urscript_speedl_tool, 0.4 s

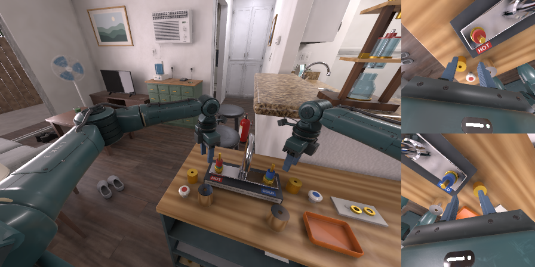R 326 359 380, 0 100 1, 82 0 57, 46. L 24 364 437, 0 100 -1, 45 -1 -90, 46. Base. Camera 492, 0 51 86, 100 0 0

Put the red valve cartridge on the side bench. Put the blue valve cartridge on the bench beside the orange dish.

speedl(in_tool([0.081, -0.094, -0.038, 0.02, 0.00, 0.30]), a=5) # right
rq_move(148) # right
speedl(in_tool([0.121, 0.031, -0.050, 0.00, 0.00, 0.00]), a=5) # left
rq_move(149) # left
set_base([0.000, 0.000, 0.000])
